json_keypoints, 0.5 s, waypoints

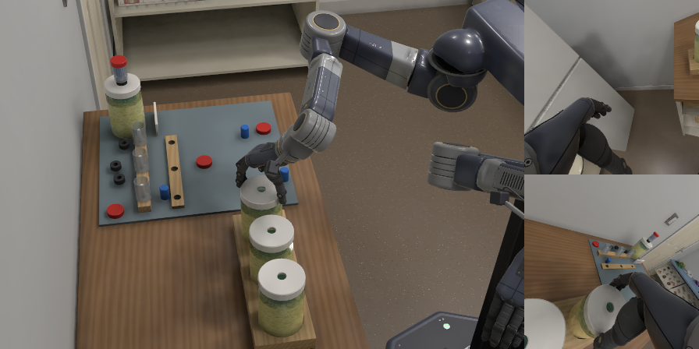R 510 -311 1026, 0 0 -100, 38 -93 0, 90, tips 13 -6 124, 25 99 125, 7 99 125, -10 43 56, -22 42 51. L 356 237 1084, -1 0 -100, -94 -34 0, 96, tips 15 12 123, 21 -106 124, 4 -106 125, -13 -107 122, -28 -104 102. Base. Camera 1147 697 2158, -39 -62 -67, -84 54 0
{"right": {"points": [510.1, -311.2, 1145.7, 489.1, -260.2, 1025.8, 530.8, -362.1, 1025.7], "thumb": [13.5, -6.3, 123.9], "index": [25.2, 98.7, 125.3], "middle": [7.2, 98.9, 125.3], "ring": [-10.0, 43.2, 56.1], "little": [-22.0, 41.9, 50.6]}, "left": {"points": [356.6, 236.9, 1203.5, 301.4, 217.4, 1083.8, 410.5, 256.8, 1083.3], "thumb": [15.1, 12.0, 123.1], "index": [21.1, -105.7, 124.2], "middle": [4.0, -106.2, 125.3], "ring": [-12.5, -106.9, 121.5], "little": [-28.1, -104.4, 102.2]}, "base": [0.0, 0.0, 0.000]}

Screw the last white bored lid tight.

{"right": {"points": [510.3, -311.5, 1145.6, 464.5, -275.1, 1025.8, 555.0, -347.6, 1025.3], "thumb": [14.5, -12.3, 122.9], "index": [24.2, 105.7, 124.3], "middle": [6.3, 106.9, 125.4], "ring": [-9.9, 39.2, 63.3], "little": [-20.9, 39.5, 58.6]}, "left": {"points": [356.0, 237.1, 1203.6, 300.8, 217.5, 1083.9, 409.9, 256.9, 1083.3]}, "base": [0.0, -0.1, 0.000]}
